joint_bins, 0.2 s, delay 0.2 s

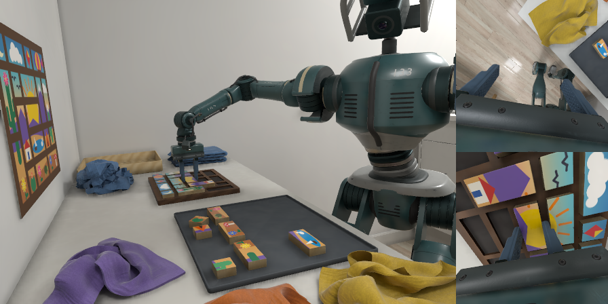R joints 61 105 -80 97 -85 71 -69, 277 -595 34, 0 0 -100, 87 -49 0, 36. L joints 135 58 -110 106 -62 102 -133, 394 283 295, 0 0 -100, 0 -100 0, 110. Torso joints 331. Base. Camera 1042 314 338, -72 -67 -18, -67 74 -6

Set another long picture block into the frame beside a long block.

129 130 132 130 127 133 129 118 128 128 128 128 128 128 128 255 128 128 128 128
